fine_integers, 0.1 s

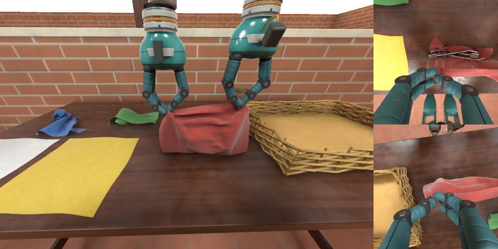R 483 -127 171, 0 0 -100, 4 100 0, 0, tips 0 -6 143, 12 6 145, -12 7 146. L 482 47 151, 0 0 -100, -4 -100 0, 0, tips 0 6 142, 12 -6 144, -12 -7 145. Base. Head 0 29. Camera 199 0 260, 88 0 -48, 0 -100 0
48347,-12727,17061,569,31392,25,0,0,-592,14342,1151,572,14517,-1152,658,14585,48170,4679,15053,31398,-596,34,0,0,603,14246,1152,-619,14449,-1152,-668,14479,0,0,0,6,5002

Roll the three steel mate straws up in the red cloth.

46647,-12828,16761,576,31395,23,0,0,207,13945,1151,-129,14200,-1152,-152,14252,46669,4678,14853,31401,-578,24,57,0,49,13991,1151,-135,14251,-1151,-179,14298,2,-4,-1,11,5002
